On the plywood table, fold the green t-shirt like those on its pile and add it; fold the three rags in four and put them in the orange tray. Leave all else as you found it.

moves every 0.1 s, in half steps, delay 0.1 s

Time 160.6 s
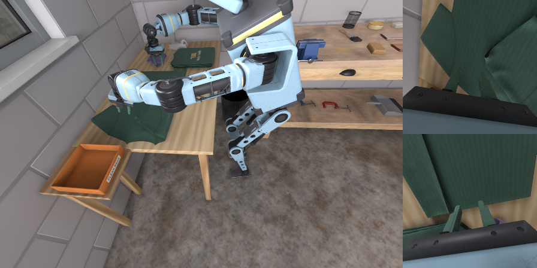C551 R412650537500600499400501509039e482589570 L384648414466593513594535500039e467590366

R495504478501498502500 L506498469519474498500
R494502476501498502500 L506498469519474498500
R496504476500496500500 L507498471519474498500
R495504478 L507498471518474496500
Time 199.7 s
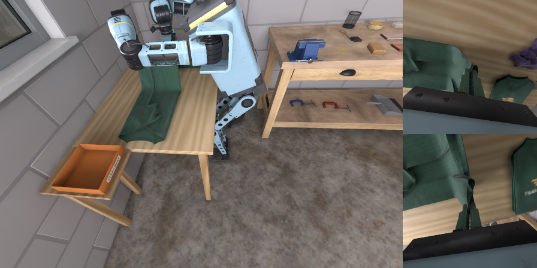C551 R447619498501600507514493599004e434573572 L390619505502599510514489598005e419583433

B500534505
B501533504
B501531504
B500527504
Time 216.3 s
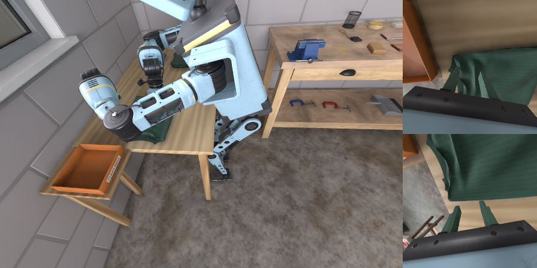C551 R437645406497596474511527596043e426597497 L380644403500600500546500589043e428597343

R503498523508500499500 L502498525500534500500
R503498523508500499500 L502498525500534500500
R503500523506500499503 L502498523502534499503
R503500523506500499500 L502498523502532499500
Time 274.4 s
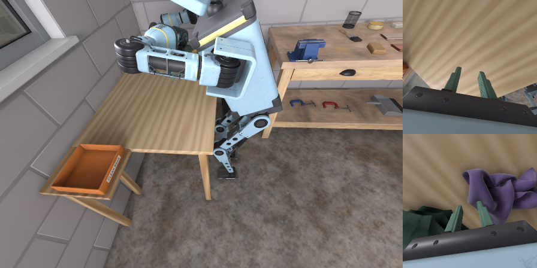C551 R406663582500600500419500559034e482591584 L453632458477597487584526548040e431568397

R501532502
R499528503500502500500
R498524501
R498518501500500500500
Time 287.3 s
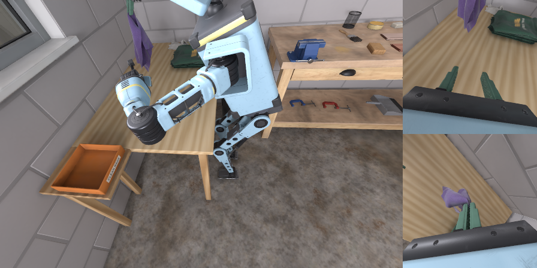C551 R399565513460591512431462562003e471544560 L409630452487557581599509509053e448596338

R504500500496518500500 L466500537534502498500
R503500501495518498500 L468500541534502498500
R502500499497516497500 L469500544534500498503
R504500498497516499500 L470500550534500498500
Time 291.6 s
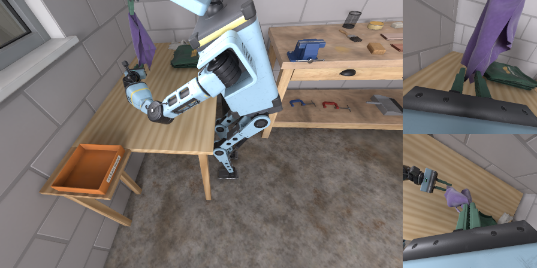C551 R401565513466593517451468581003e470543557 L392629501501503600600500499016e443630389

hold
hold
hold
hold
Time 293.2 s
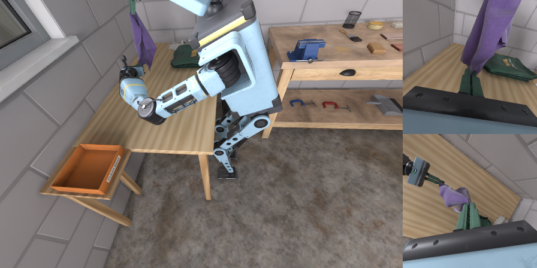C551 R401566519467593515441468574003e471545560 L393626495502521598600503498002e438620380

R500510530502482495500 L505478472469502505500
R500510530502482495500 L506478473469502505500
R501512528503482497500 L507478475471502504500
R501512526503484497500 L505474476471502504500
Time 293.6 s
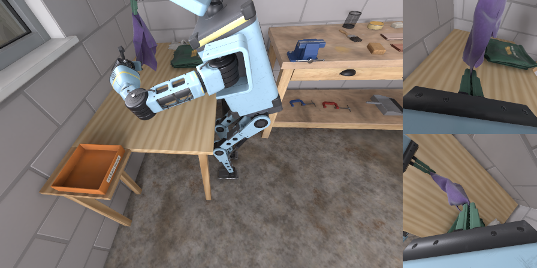C551 R401569526469594512431469565003e473548565 L394621489501542591600506496002e433604374

R502512523503482497500 L504474479469502505500
R502514523502482495500 L503472481470502507500
R503516521502482495500 L504472485470502507500e494428511
R502514519503484497500 L504470485470500507500e498428514
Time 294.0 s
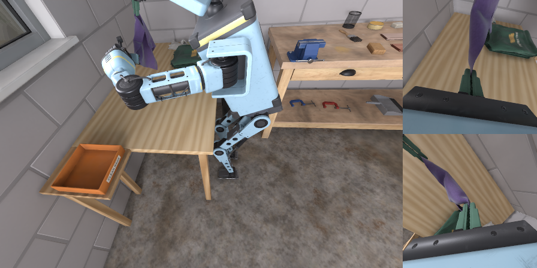C551 R401572531470595509422470554003e475550568 L395615485500561579599508493002e431589373

R501514517503482497500 L505468487470498507500e501430517
R503516516503482497500 L505468487471498508500
R504520518503482497500 L503470488472498510500
R505518515502482499500 L502464490474496509500
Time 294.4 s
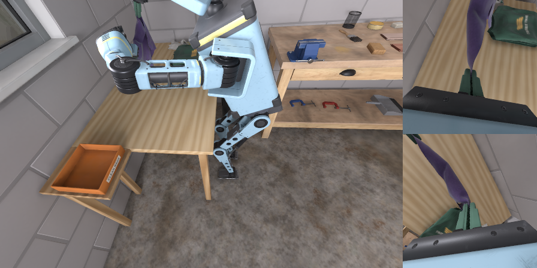C551 R402575535471596508414471543003e476553571 L396608482495577564599512492002e431574377

R506518515502482499500 L502462490472496510500
R506520515503482497500 L504460489472498510500
R506522513503484497500 L504458489472498510500
R507524510503484497500 L503458492472496510500
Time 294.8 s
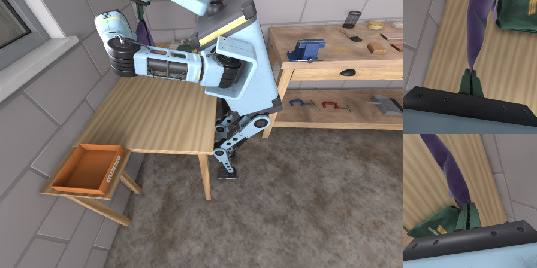C551 R403579538472596505409472530003e478556575 L397600480488587547598518492002e433562382

R507524510503482497500 L504456494472496510500
R507526512501482497500 L502456495472496510500
R508524508501484497500 L501460497475496509500
R507520506502488499500 L502466499479498507500
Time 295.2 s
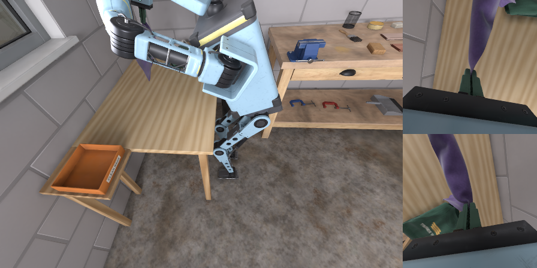C551 R404585540474596503405473518003e480559578 L398591478480594527597523490002e436551391

R503514503502490499500 L502474499485498505500
R503510501501492497500 L501480497489498505500
hold
L500498500498500501500
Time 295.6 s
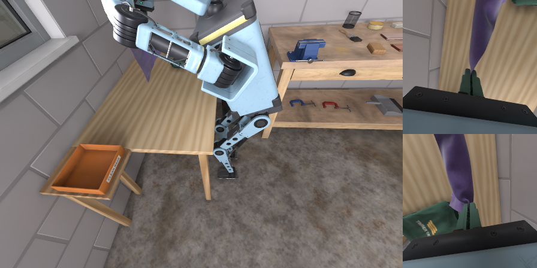C551 R405588541475597503404475511003e481561579 L398585478476596517596526489002e439546398

R500500500
hold
hold
hold
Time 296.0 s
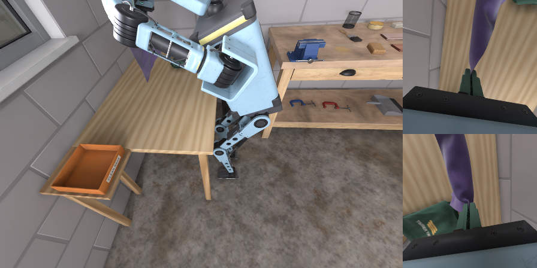C551 R405588541475597503404475511003e481561579 L398585478476596517596526489002e439546398

hold
hold
hold
hold
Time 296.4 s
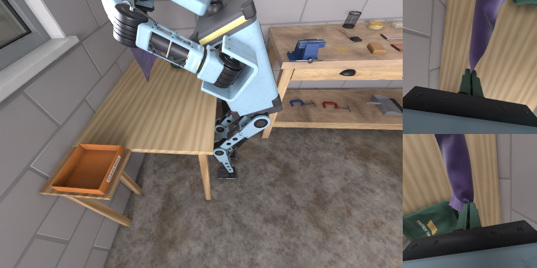C551 R405588541475597503404475511003e481561579 L398585478476596517596526489002e439546398

hold
hold
R500500500501500502537
hold
R500500500500500500500
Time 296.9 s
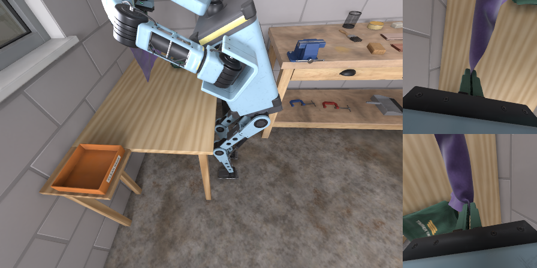C551 R405588541474597503404474511011e481561579 L398585478476596517596526489002e439546398

hold
R500500500
hold
hold
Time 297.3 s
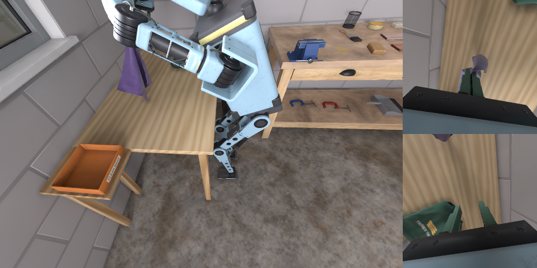C551 R405588541474597503404474511040e481561579 L398585478476596517596526489002e439546398

hold
R502498504498500501500 L498494501
R507492516492504501500e518498512 L496480506501502502500
R513486529486506502505 L494466511502502505500
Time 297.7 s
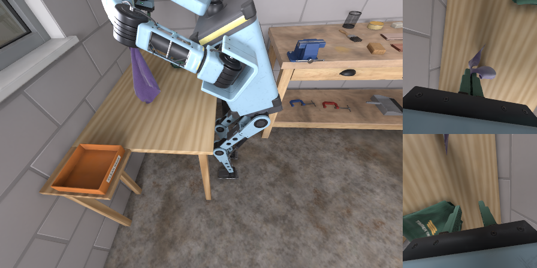C551 R405588541474597503404474511040e481561580 L398585478476596517596526489002e440546399

R517484538477508503500 L494454516505500507500
R516484537471508504504 L492448517508502508500e514476511
R511496519469504503500 L495462513
R503506503469502505500 L497474508503502503500
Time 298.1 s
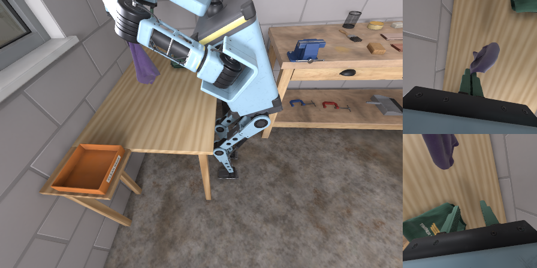C551 R409584548472595489406474520046e489563585 L397576481473594520595530489002e442542401

R500516496469500505500 L498480505503500503500
R500520496467500506500 L498480505505500502500
R501526493467498506500 L500482504
R502532490469498505503 L500484504503502501500
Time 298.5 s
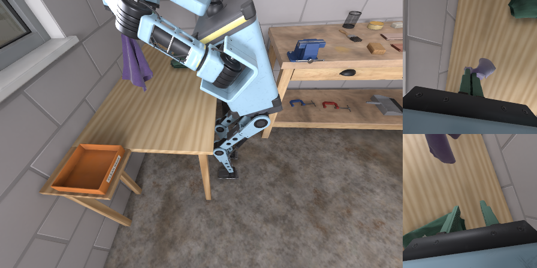C551 R409587548468589467407477527046e494569589 L396571482471593523594532489002e443541402

R500534489469498505500 L500486504503502503500
R500536489467500506500 L499488503505502502500
R501538488467500506500 L499490503
R501538487467498506500 L499492503504500500500
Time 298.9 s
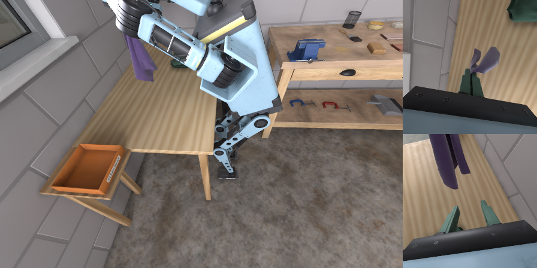C551 R409594546466577447407480531049e500577593 L396568483470592526594533489002e443540402

R501538487467498506500 L501492502
R501538487469498503500 L500494500503502501500
R500534485469498503500 L500494500503502501500
R498534481469498503500 L498496501
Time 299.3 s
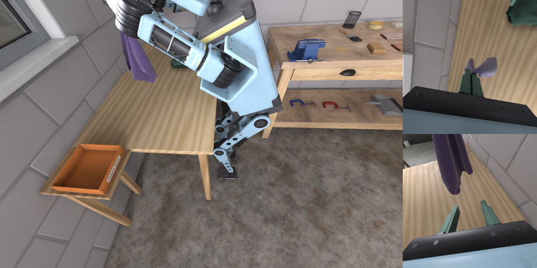C551 R409603543464561430407485534049e505583595 L396566484470591529593534489002e443540402

R497534477469496503500 L499496503
R497534473467496504500 L501496502
R495536469467496504500 L501496502
R494536466469496503503 L500496500
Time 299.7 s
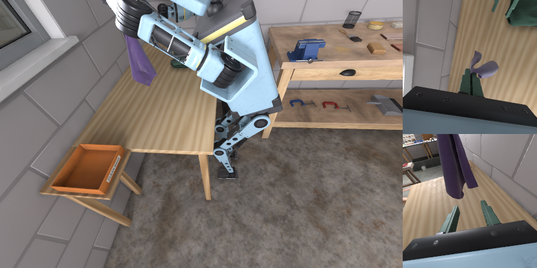C551 R409610538465542416407491535049e505589595 L396565484470591529593534489002e444540402

R490536463469496503500e481530491
R492536462471496504500 L500498500
R494534466473496503500 L501498502
R494526472477498503500
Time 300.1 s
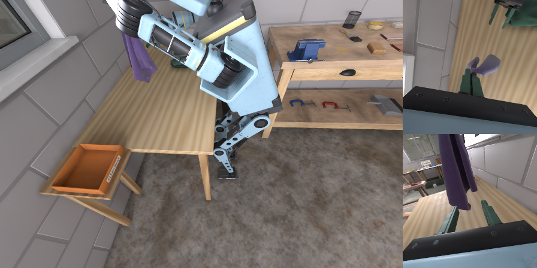C551 R407618531467521408406497534052e502597593 L396565484470591529593534489002e444540402

R495520478483498501500
R497514484489498500500
hold
R499502498498500501500
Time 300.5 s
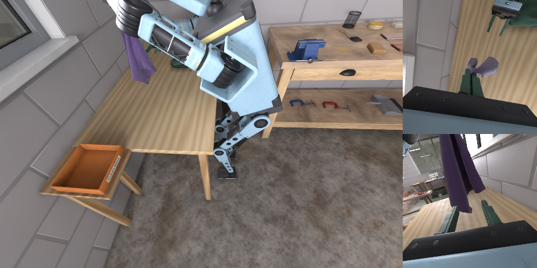C551 R406623526468508406405500532052e499603591 L396565484470591529593534489002e444539402

hold
hold
hold
hold
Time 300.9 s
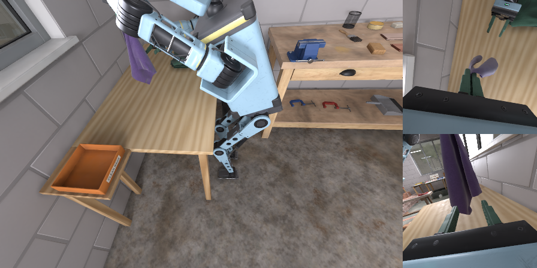C551 R406623525468507406405500532052e499603591 L396565484470591529593534489002e444539402

hold
hold
hold
hold
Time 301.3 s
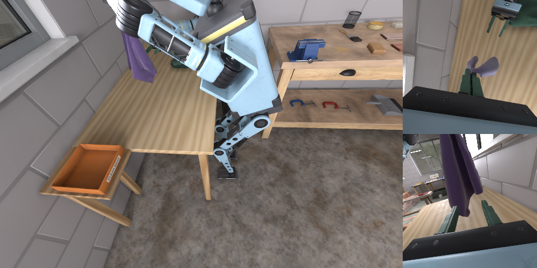C551 R406623525468507406405500532052e499603591 L396565484470591529593534489002e444539402

hold
hold
hold
hold
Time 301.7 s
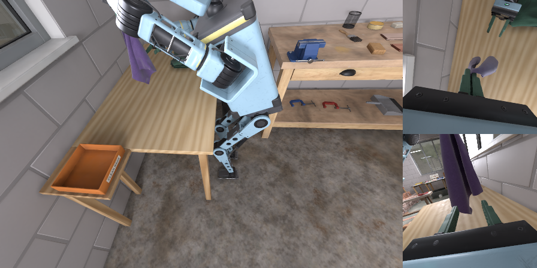C551 R406623525468507406405500532052e499603591 L396565484470591529593534489002e444539402

hold
hold
hold
hold
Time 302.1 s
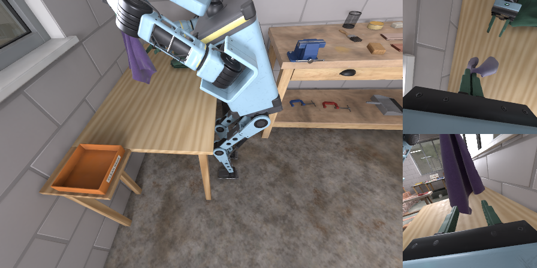C551 R406623525468507406405500532052e499603591 L396565484470591529593534489002e444539402

hold
hold
hold
hold
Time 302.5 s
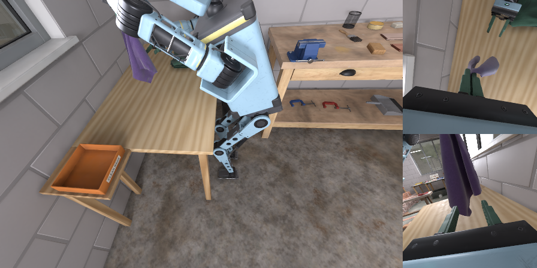C551 R406623525468507406405500532052e499603591 L396565484470591529593534489002e444539402

hold
hold
hold
hold
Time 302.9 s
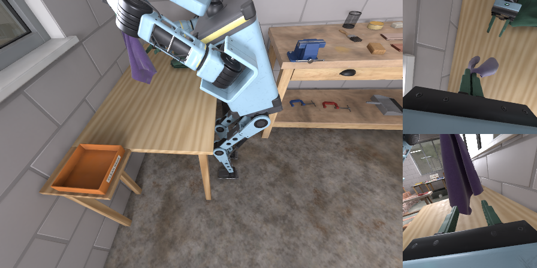C551 R406623525468507406405500532052e499603591 L396565484470591529593534489002e444539402

hold
hold
hold
hold
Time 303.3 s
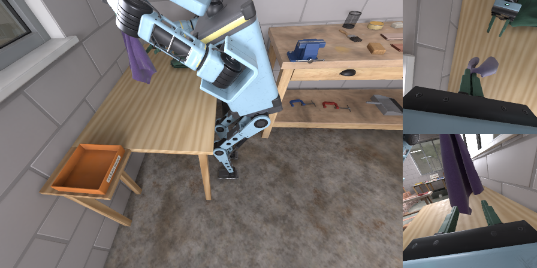C551 R406623525468507406405500532052e499603591 L396565484470591529593534489002e444539402

hold
hold
hold
hold
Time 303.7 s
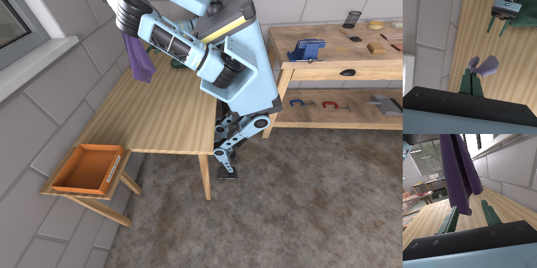C551 R406623525468507406405500532052e499603591 L396565484470591529593534489002e444539402

hold
hold
hold
hold
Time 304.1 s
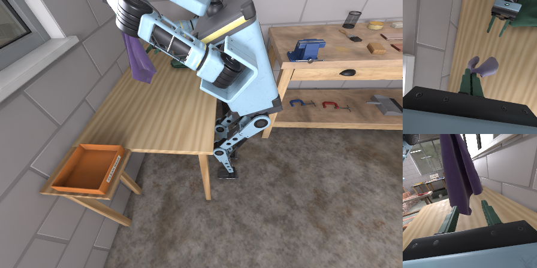C551 R406623525468507406405500532052e499603591 L396565484470591529593534489002e444539402

hold
hold
hold
hold
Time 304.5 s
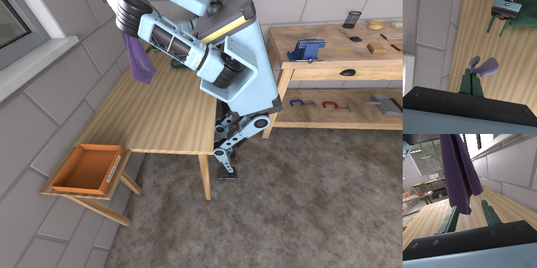C551 R406623525468507406405500532052e499603591 L396565484470591529593534489002e444539402

hold
hold
hold
hold
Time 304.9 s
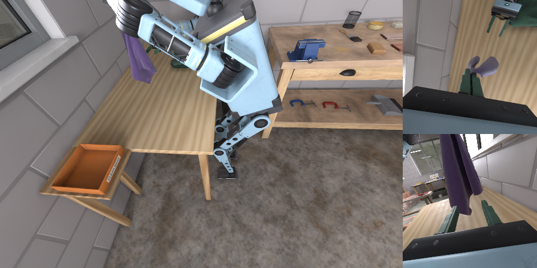C551 R406623525468507406405500532052e499603591 L396565484470591529593534489002e444539402

hold
hold
hold
L500500500505488496500
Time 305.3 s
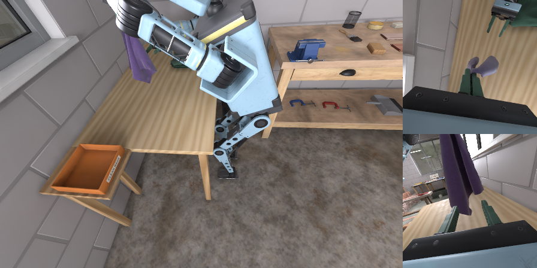C551 R406623525468507406405500532052e499603591 L396565484470591529593534489002e444539402

L500500500509474492500
L500500500514458487500
L500500500517446484500
L500498500518442481500
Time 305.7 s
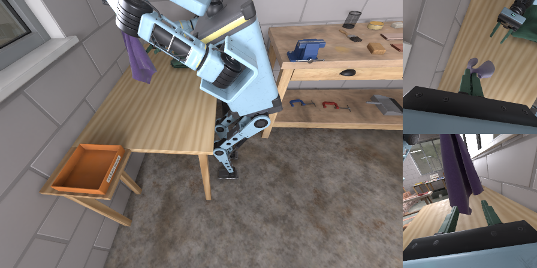C551 R406623525468507406405500532052e499603591 L396565484470591530595527514002e444539402

L500498500520442480500
L500500500520440480500
L500502500520440480500
L500500500520440480500
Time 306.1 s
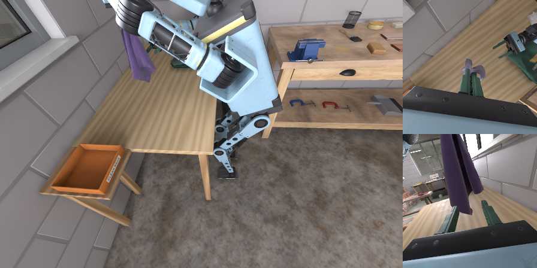C551 R406623525468507406405500532052e499603591 L396564484470591530582508556002e445538402

L500500500518440481500e509488500
L500500500519442483500
L500500500521442482500
L499500498520440480500
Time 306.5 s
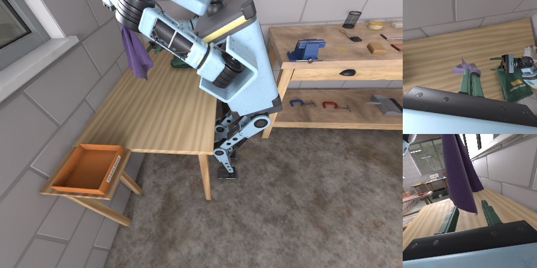C551 R406623525468507406405500532052e499603591 L396565484470591530550489586002e446536402

L499498498520440480500
L501500502520440480500
L501500502520440480500
L500500500520442480500
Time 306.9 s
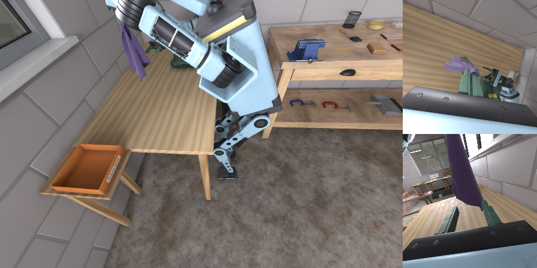C551 R406623525468507406405500532052e499603591 L396565484470591529505471595002e447535402

L500500500520442480500
L500500500520440480500e511488504
L500500500520440480500
L500500500518440481500
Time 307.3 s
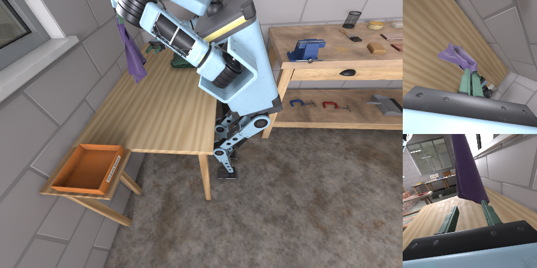C551 R406623525468507406405500532052e499603591 L396565484470591530460460582002e448533403

L500500500518442481500
L500500500520442480500
L499500498520442480500
L499500498517448484500
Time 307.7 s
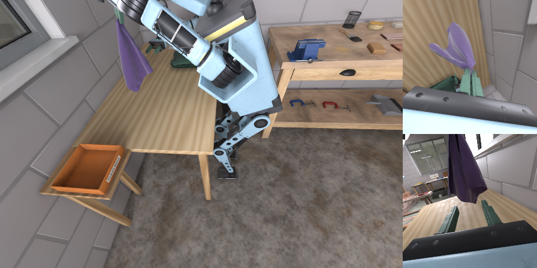C551 R406623525468507406405500532052e499603591 L396565484471591530424459551002e450531403

L500498500514456487500
L501500502510466489500
L500500500508478492500
hold
